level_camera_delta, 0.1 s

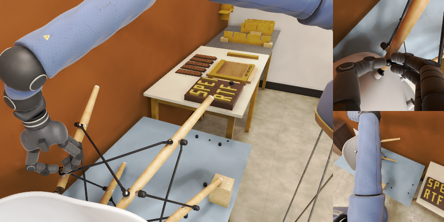R -305 533 563, 8 99 13, 94 -12 33, 9, tips 0 -16 159, 15 14 160, -15 16 161. Base. Camera 889, 0 51 86, 100 0 0

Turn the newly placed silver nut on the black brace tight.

R498499497499441501499t500500500i500500499m500500500 B500500500
